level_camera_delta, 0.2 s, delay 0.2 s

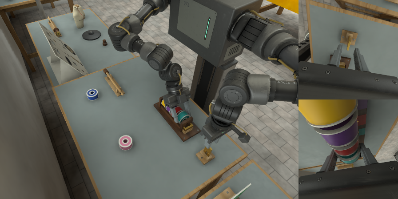R 145 729 548, 29 84 -46, 85 0 53, 57. L 231 679 391, 0 100 1, -85 1 -52, 30. Camera 795, 0 75 67, 100 0 0

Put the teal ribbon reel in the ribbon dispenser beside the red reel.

R500506500500500500494 L500500500500500500500
